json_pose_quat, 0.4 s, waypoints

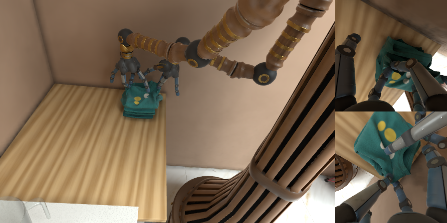R 623 -32 139, 31 15 -94, 57 -82 5, 0, tips 0 -6 182, 116 0 177, 0 13 183, -123 0 175. L 744 89 129, -3 -5 -100, 35 -94 4, 0, tips 0 11 175, 115 0 177, 0 -8 173, -116 0 177. Camera -48 805 827, 44 -64 -63, -76 -64 12
{"right": {"position": [0.623, -0.032, 0.139], "rotation": [0.026, -0.939, -0.296, -0.173], "gripper": 0.000, "thumb": [0.000, -0.006, 0.182], "index": [0.116, 0.000, 0.177], "middle": [0.000, 0.013, 0.183], "ring": [-0.123, 0.000, 0.175]}, "left": {"position": [0.744, 0.089, 0.129], "rotation": [0.023, 0.983, 0.178, -0.021], "gripper": 0.000, "thumb": [0.000, 0.011, 0.175], "index": [0.115, 0.000, 0.177], "middle": [0.000, -0.008, 0.173], "ring": [-0.116, 0.000, 0.177]}}

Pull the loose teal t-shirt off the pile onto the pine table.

{"right": {"position": [0.555, 0.061, 0.197], "rotation": [0.006, -0.916, -0.360, -0.178], "thumb": [0.000, 0.013, 0.172], "middle": [0.000, -0.014, 0.166], "ring": [-0.129, 0.000, 0.171]}, "left": {"position": [0.682, 0.180, 0.190], "rotation": [0.071, 0.988, 0.136, 0.020], "thumb": [0.000, 0.006, 0.172], "index": [0.116, 0.000, 0.177], "middle": [0.000, -0.001, 0.169]}}
